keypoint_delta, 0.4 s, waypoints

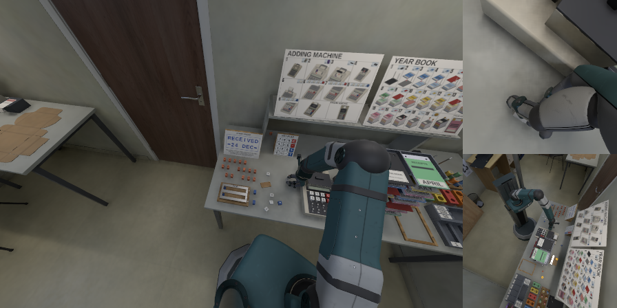R 332 840 401, -58 80 17, 76 60 -23, 0, tips 53 49 116, 20 47 121, 5 37 105. Base. Camera 850, 0 81 59, 100 0 0

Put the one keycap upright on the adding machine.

R507459483502502502503502503t498500500i500500500m500500500 B500500500
